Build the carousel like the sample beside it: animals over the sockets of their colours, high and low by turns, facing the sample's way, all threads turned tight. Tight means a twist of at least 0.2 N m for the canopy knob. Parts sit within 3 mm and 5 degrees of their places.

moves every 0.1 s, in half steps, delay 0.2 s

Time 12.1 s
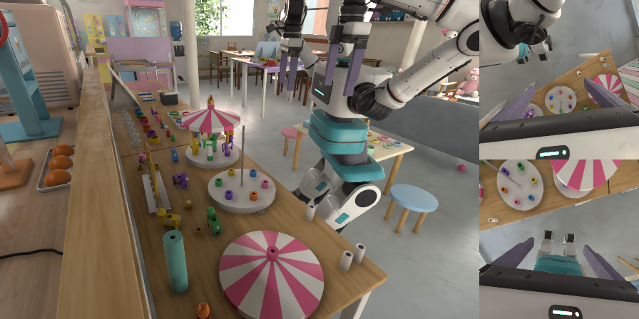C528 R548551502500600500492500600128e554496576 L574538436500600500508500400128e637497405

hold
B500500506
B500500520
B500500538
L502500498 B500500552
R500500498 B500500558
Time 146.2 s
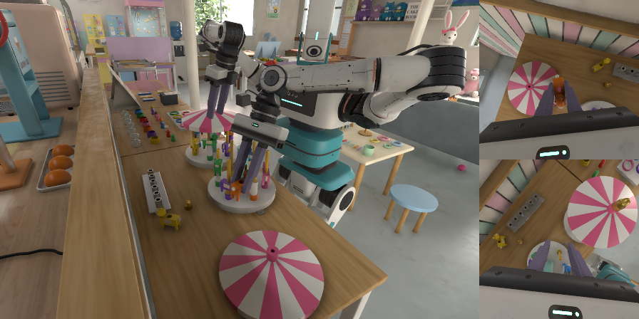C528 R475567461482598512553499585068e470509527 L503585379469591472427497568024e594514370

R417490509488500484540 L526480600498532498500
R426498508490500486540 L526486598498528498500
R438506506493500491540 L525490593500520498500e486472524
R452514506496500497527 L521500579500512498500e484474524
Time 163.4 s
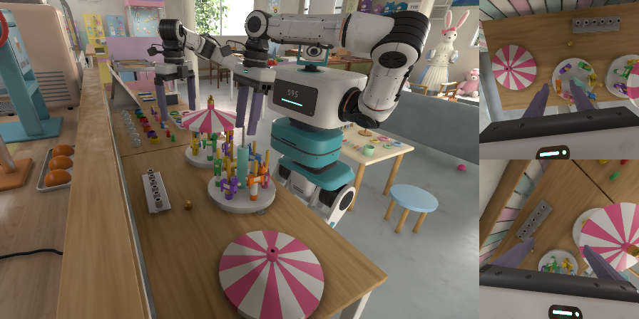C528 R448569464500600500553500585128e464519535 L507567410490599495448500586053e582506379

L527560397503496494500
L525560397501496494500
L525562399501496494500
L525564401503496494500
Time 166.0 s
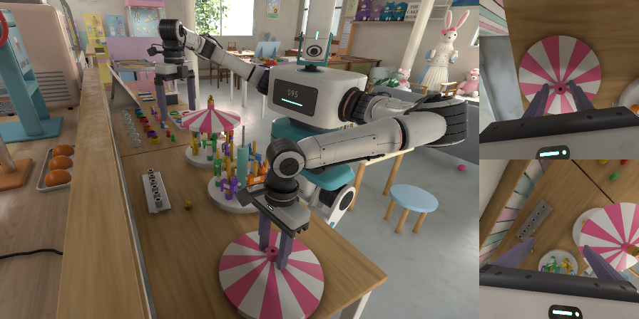C528 R448569464500600500553500585128e464519535 L522619350500600500443500582053e595536361

hold
L500500500500500500460
L500500500500500500460
L500500500500500500460
hold
L500500500500500500460
L500500500500500500472
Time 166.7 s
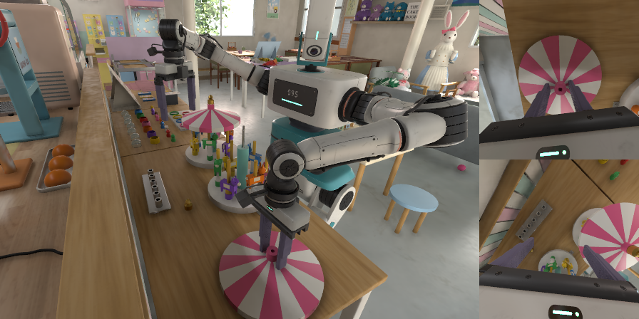C528 R448569464500600500553500585128e464519535 L522619350500600500443500582028e595536361

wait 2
L500492500
L500478500
L498452502
L497424504e505466509
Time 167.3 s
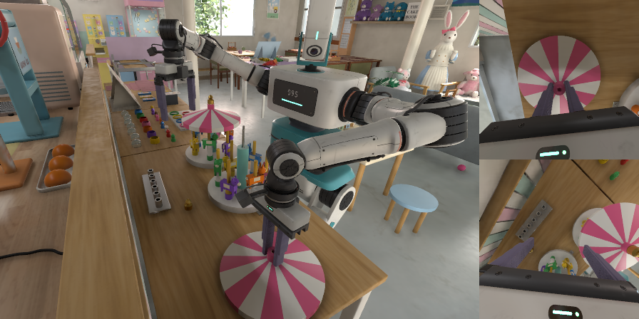C528 R448570464500600500553500585128e464519535 L522618350500600500443500582028e595535361

L498398512
L497384520
L495380530
L491382541
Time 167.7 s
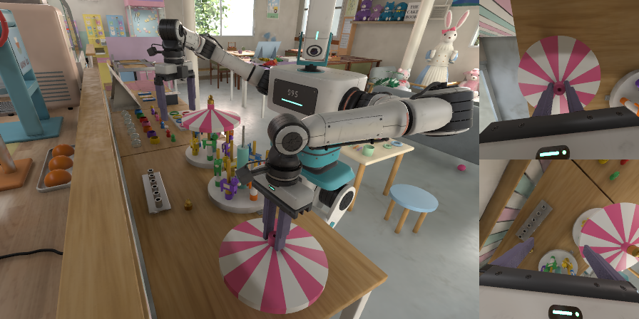C528 R448569464500600500553500585128e464519535 L522600352500600500443500582028e596527363

L489388555500498500500e487448526
L487394567
L485402577
L482412584
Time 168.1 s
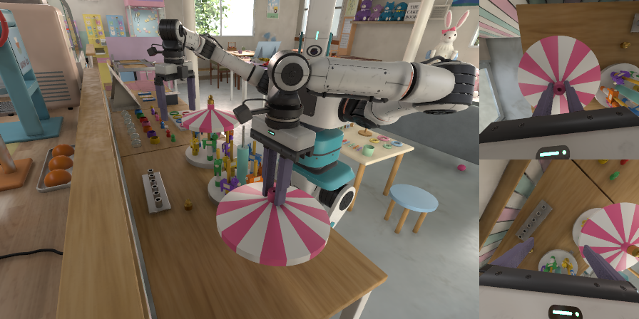C528 R448570464500600500553500585128e464519535 L520575362500600500442500582028e594516369

L480422594500498500500
L479430602
L478438608e468454545
L478446610e465456549
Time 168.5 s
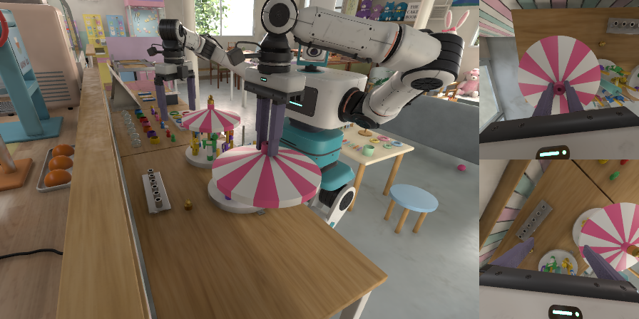C528 R448569464500600500553500585128e464519535 L516557381500600500442500581028e588507376

L477452612e463460553
L477458614502498500500
L477466616
L477476616
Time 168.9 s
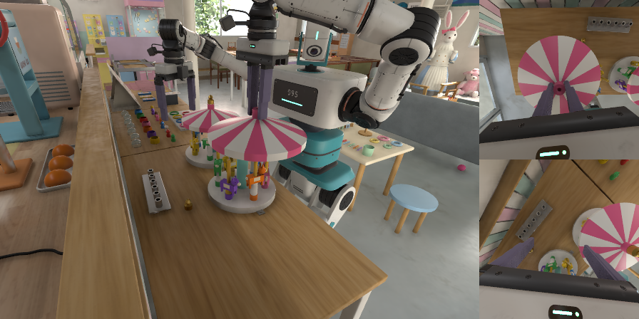C528 R448570464500600500553500585128e464519535 L511545405500600500441500581028e579498388

L479494604500500500500
L482512582
L488530557
L494540536
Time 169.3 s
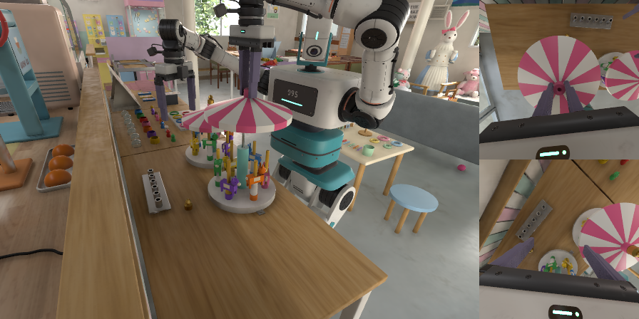C528 R448569464500600500553500585128e464519535 L506542429500600499441500580028e571494399

L497540520e496502499
L499528508
L500514502
hold
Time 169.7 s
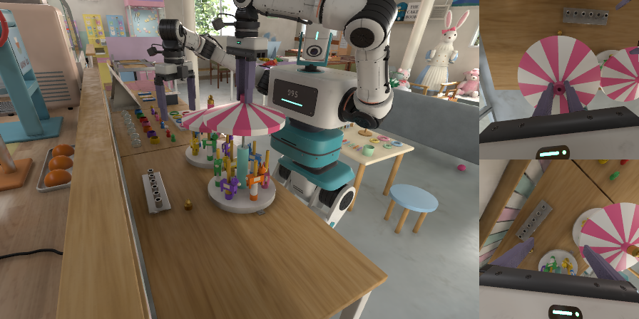C528 R448569464500600500553500585128e464519535 L505550436500600500441500581028e569494399

hold
hold
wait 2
L500508502
L499516504
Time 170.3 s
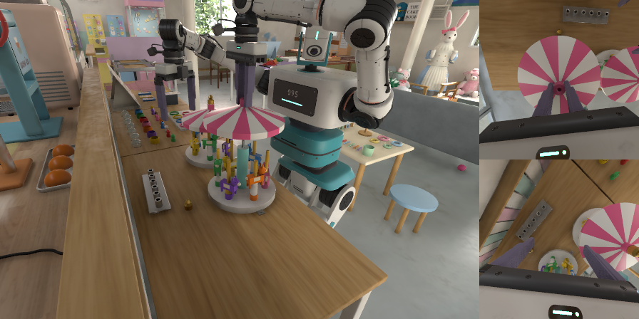C528 R448570464500600500553500585128e464519535 L505551436500600500441500581028e569495399

L500522502
L500524502
L500522500
L500518500
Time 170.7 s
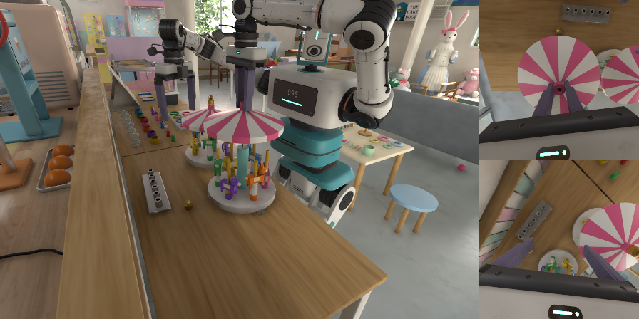C528 R448569464500600500553500585128e464519535 L505556437500600500441500581028e569496398

L500522500
L500532498
L500546498
L500558498
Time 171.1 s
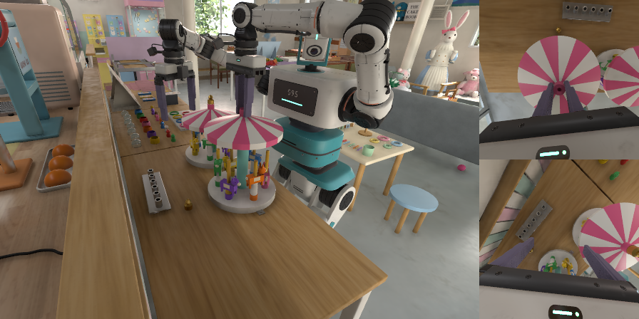C528 R448569464500600500553500585128e464519535 L505561437500600500441500581028e568497396

L500560498
L500552498
L500538498
L500522498
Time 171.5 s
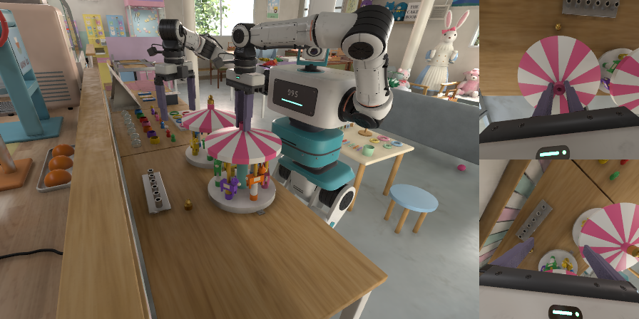C528 R448569464500600500553500585128e464519535 L505574437500600500441500581028e566500394

L500508498
hold
hold
L500500498500500500514
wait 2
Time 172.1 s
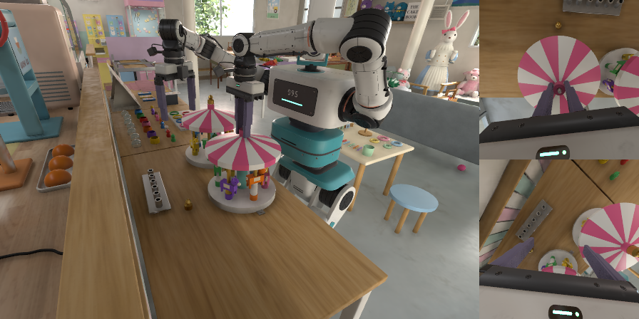C528 R448569464500600500553500585128e464519535 L505577437500600500441500581028e566501393

L500500500
L500494502
L500480502e507490507
L500462500e511484510
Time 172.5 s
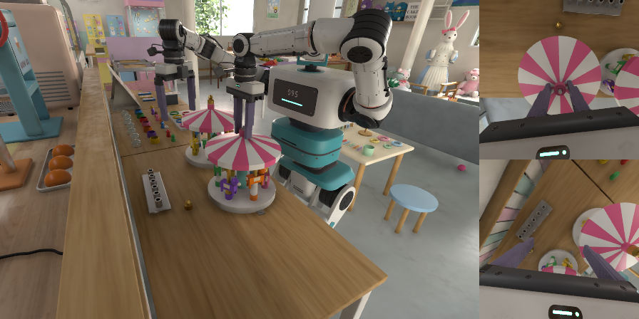C528 R448569464500600500553500585128e464519535 L505577436500600500441500580042e566501393

L500444500
L493440495500498500509
L482452489
L463470480500494500500
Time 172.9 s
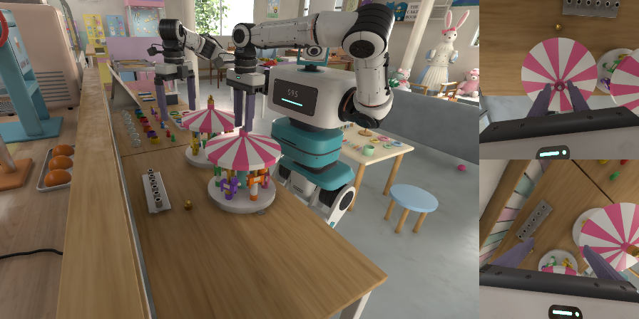C528 R448569464500600500553500585128e464519535 L504567436500600500441500580042e568498395

L442488468500490500500
L426504459500484500500
L415518453500476500500
L411532451498470500500
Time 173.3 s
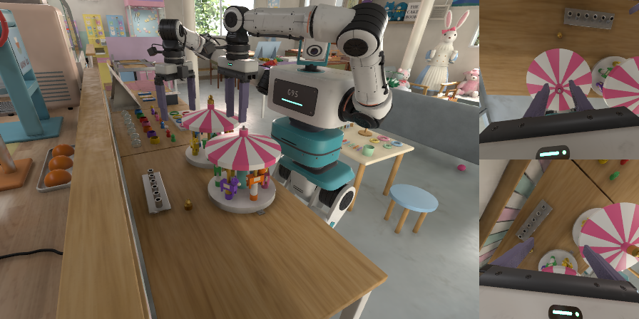C528 R448569464500600500553500585128e464519535 L495562431500600501436499577051e561501399

L411542451498468502500
L418556454500468502500
L430570460500468502500
L441584466498468502500
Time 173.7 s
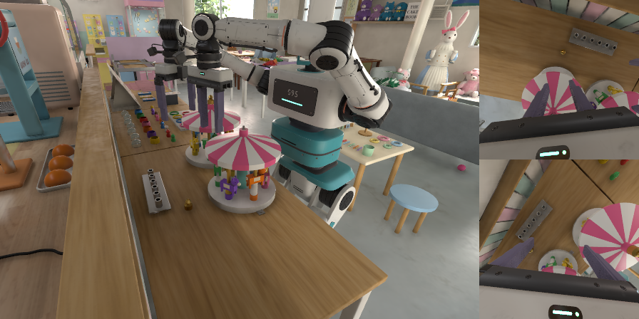C528 R448569464500600500553500585128e464519535 L476569421500600500421500561051e547511404

L452594474498468502500
L463602480500468502500
L472606485500468502500
L480606488498470502500
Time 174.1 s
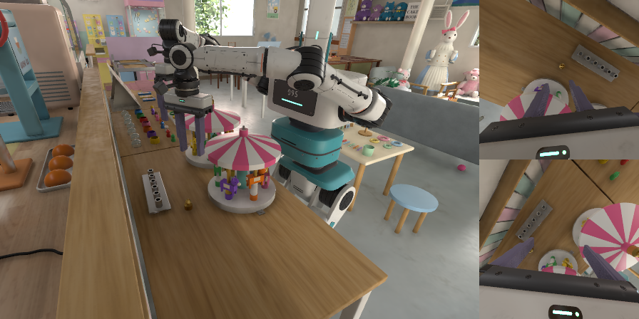C528 R448569464500600500553500585128e464519535 L464588414501600500409500540051e538525407

L485606493498476502500
L490594496500484502500
L494574497500490500500
L498550498
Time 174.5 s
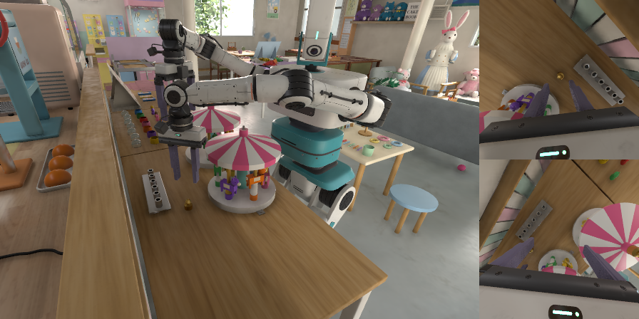C528 R448569464500600500553500585128e464519535 L461611412500600500402500521051e535536406

L498530500
L500514500
L500504500
hold
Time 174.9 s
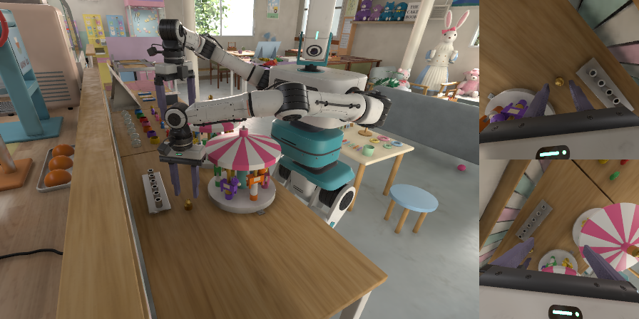C528 R448569464500600500553500585128e464519535 L460621411500600500402500518051e534540406

hold
hold
hold
L500514500
L498530498
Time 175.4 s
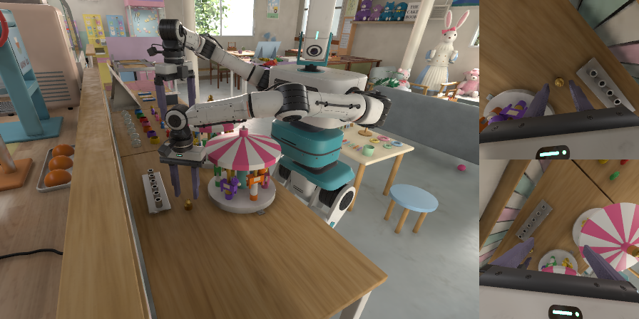C528 R448569464500600500553500585128e464519535 L460621411500600500402500518051e534540406

L500544498
L500550500
L500540502
L500526500
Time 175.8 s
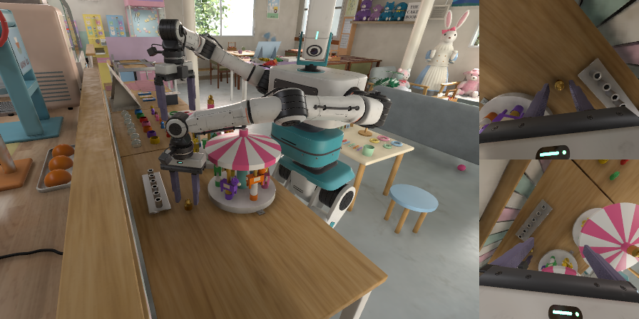C528 R448569464500600500553500585128e464519535 L460629411500600500402500518051e533545406

hold
L500504500
hold
hold
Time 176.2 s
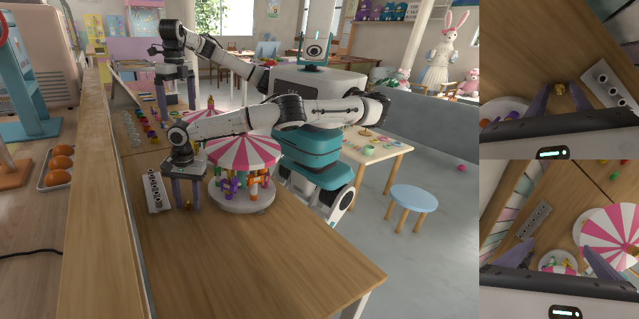C528 R448569464500600500553500585128e464519535 L460633411500600500402500518051e533547406

L500500500500500500460
L500498500500500500460
L500498500500500500460
L500500500500500500461
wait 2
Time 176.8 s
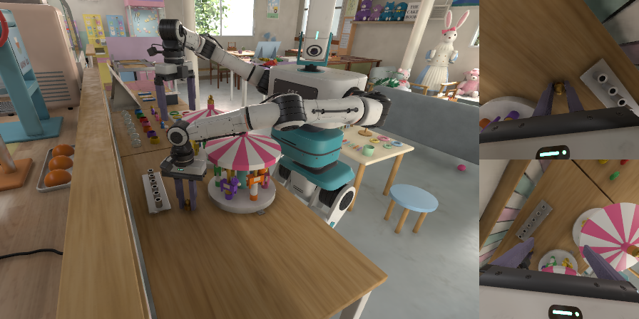C528 R448569464500600500553500585128e464519535 L460633411500600500402500518026e533547406

L500494500
L500482498
L510470489
L525462474
L542450456500496500500
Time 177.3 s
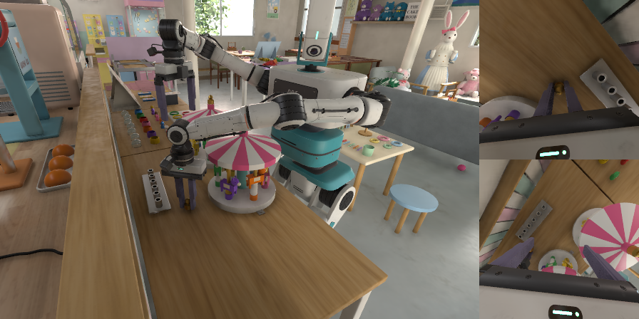C528 R448570464500600500553500585128e464519535 L460630411500600500402500518026e534544405

L556440442502494500500
L566436434502492500500
L570434431500490498500
L570432431500488498500
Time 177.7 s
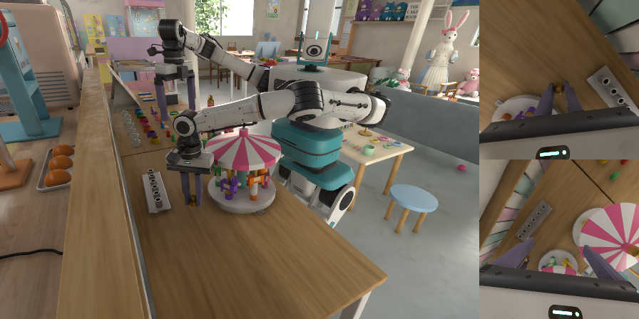C528 R448570464500600500553500585128e464519535 L470619401499600500401499515026e545531391

L570432433500486498500
L572430435500484498500
L571428439500484498500
L570424445500484498500
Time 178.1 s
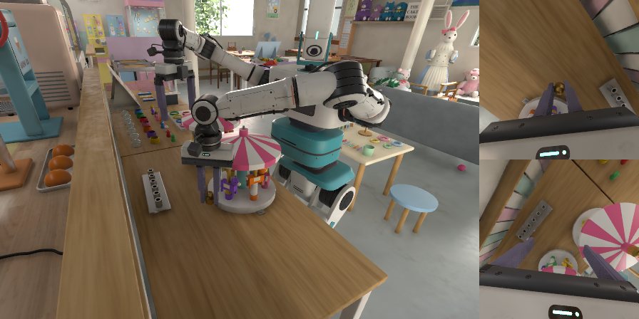C528 R448569464500600500553500585128e464519535 L485605386499600500400499506026e561521380

L569420453500484498500
L565416464500484498500
L559414477500484498500
L550414492500486498500
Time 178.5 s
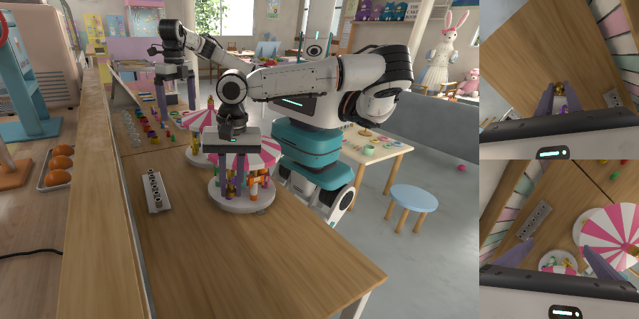C528 R448570464500600500553500585128e464519535 L500588375499600500400499494026e578513375

L541414507500488498500e538462516
L532416526500488498500
L523418542498486500500
L516422560498486500500
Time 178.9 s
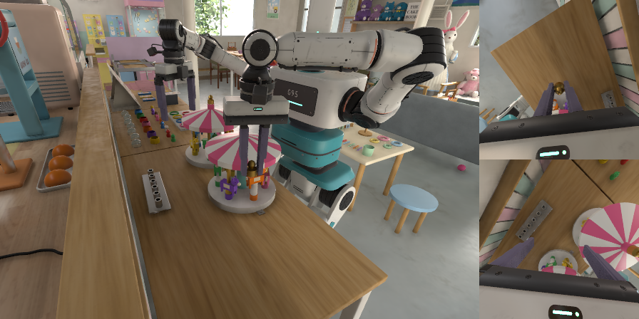C528 R448570464500600500553500585128e464519535 L511569374500600500401500483026e587505378

L508426574500486498500
L499434589502484498500
L491444600502484500500
L486456605500484500500
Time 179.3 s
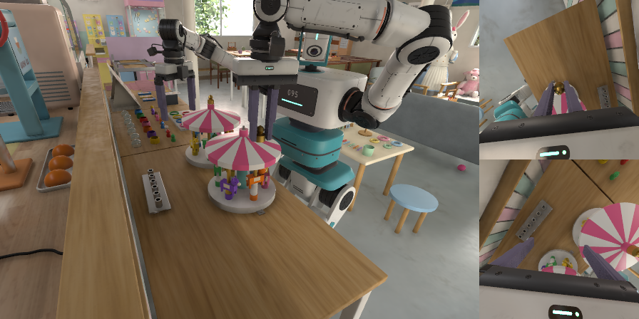C528 R448569464500600500553500585128e464519535 L513552388500600500404500472026e587497385

L484466609500484500500
L482482608500486500500e474470559
L481498602502488500500
L481516590502490500500
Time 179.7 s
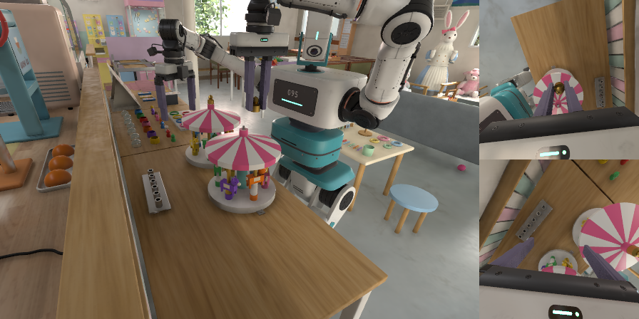C528 R448570464500600500553500585128e464519535 L511543411500600499408500461026e582490397

L483532576502494500500
L488550561502496500500
L490566545502496500500
L493568529
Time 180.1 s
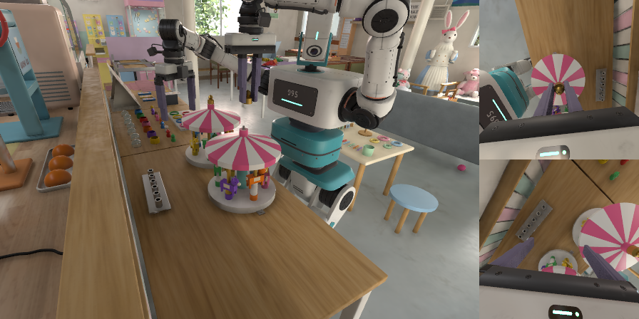C528 R448570464500600500553500585128e464519535 L507548430500600499411500455026e577488405

L495560515500498500500
L499546506
L500528502
L500512500
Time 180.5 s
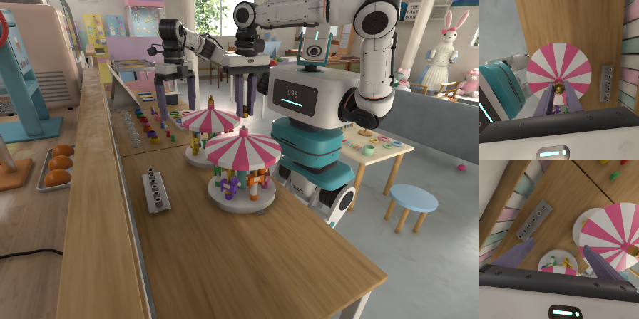C528 R448569464500600500553500585128e464519535 L506562435500600500412500453026e573490405

L500504500
hold
hold
hold
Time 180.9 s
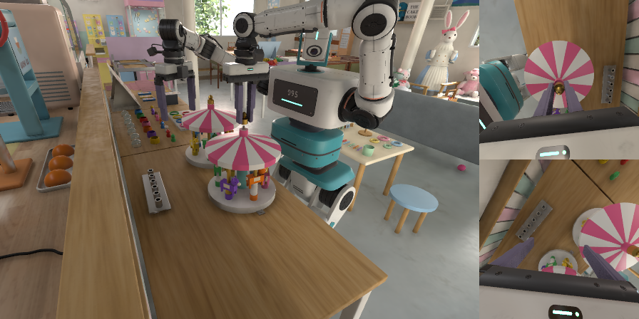C528 R448569464500600500553500585128e464519535 L506565436500600500412500453026e573490404

hold
L502506502500468500500
L503512505500436500500
L503514507500426500500e510480536
L501516504500426500500e512476547
L503516505500426500500e519464594
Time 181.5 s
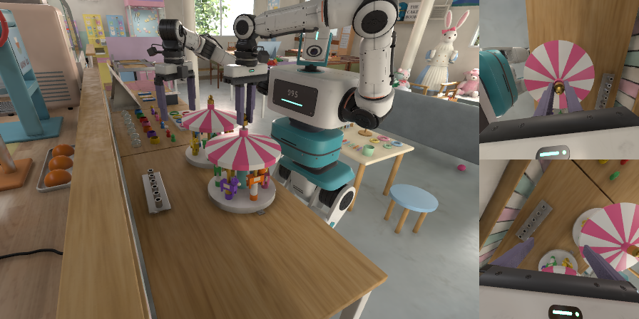C528 R448569464500600500553500585128e464519535 L506567436500600500430500429026e575487409

L502512502500438500500e519462629
L500506498498506500500e505486554
L499506496498578500500e490514448
L499506496500614500500e483528406
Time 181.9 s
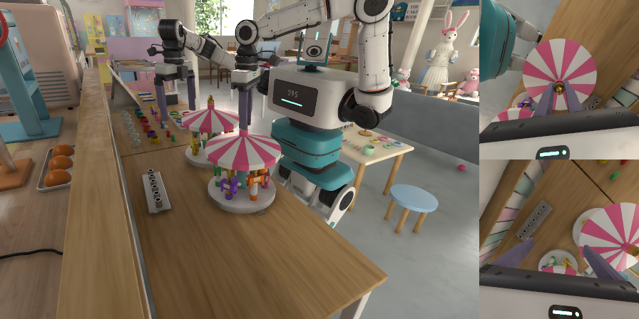C528 R448569464500600500553500585128e464519535 L506569437500600500467500405027e578481425

L499506496500620500500e477538405
L496506497500622500500e474544415
L496506497500622498500
L496506497500622500500
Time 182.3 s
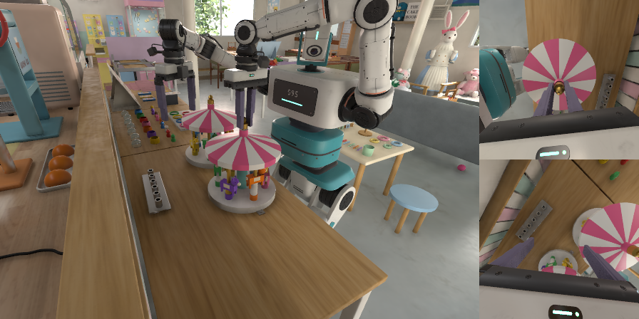C528 R448569464500600500553500585128e464519535 L506569436500600499409499458026e573488407

L496506499500624500500
L498506500500624498500
L498506500500622498500
L498506502500622500500e481536470
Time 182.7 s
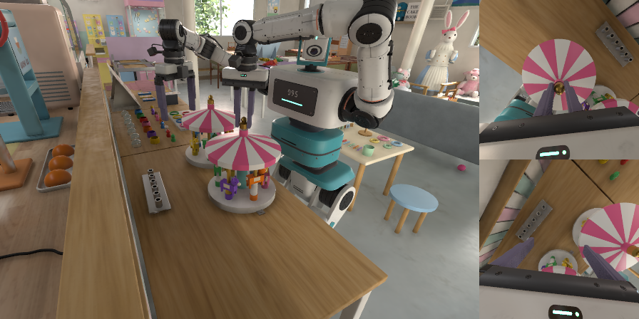C528 R448569464500600500553500585128e464519535 L505569436499600499411500545026e569496397

L500506502500622500500
L500506502500622500500
L502506500500622498500e483530481
L502506500500622500500
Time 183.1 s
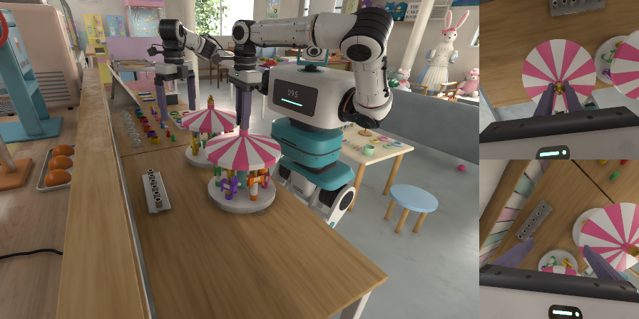C528 R448570464500600500553500585128e464519535 L504569437499600500479500598026e565504392

L502506500498622500500e485530483
L504506501498622500500
L504506499498622500500
L504506499500622498500e484534485
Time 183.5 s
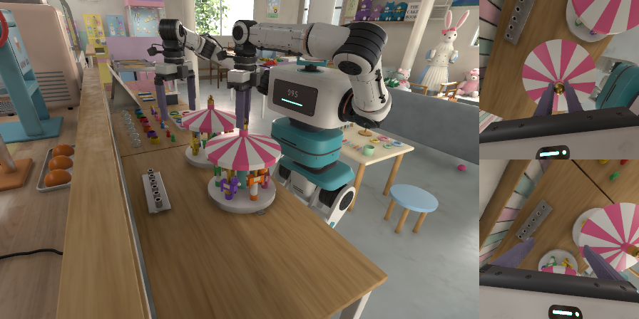C528 R448569464500600500553500585128e464519535 L504569438499600500563500578026e561509389

L505506497500622498500
L505506497498622500500
L505506495498622500500
L503506494500622500500e487528492
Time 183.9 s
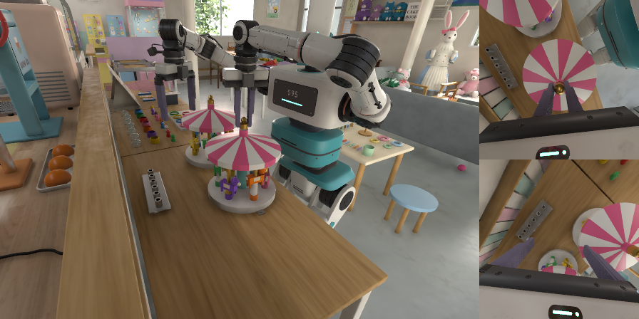C528 R448569464500600500553500585128e464519535 L505569438500600501600500499026e558516386

L503506494500622500500e499510494
L503506492500622500500e499508496
L501506492498622500500e501504496
L501506492498622500500e497510495
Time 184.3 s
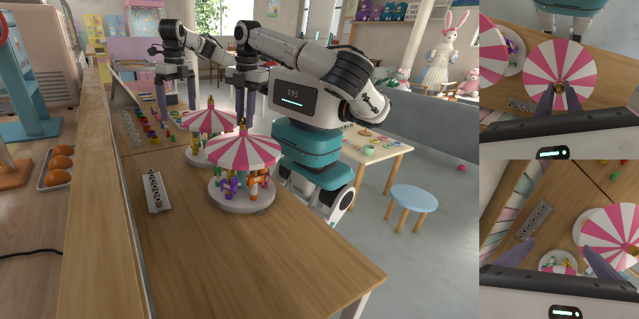C528 R448569464500600500553500585128e464519535 L506569438500600500562501421026e557519385

L499506492500622500500e491522494
L499506494498622500500e487530494
L499506494498614500500
L499506496500572500500
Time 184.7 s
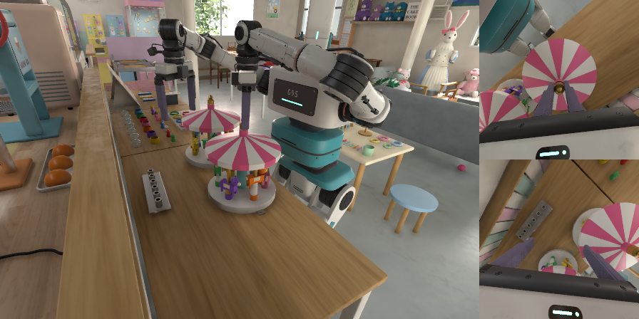C528 R448570464500600500553500585128e464519535 L506569437500600500477500403026e555523384

hold
L500506498500506500500
hold
hold
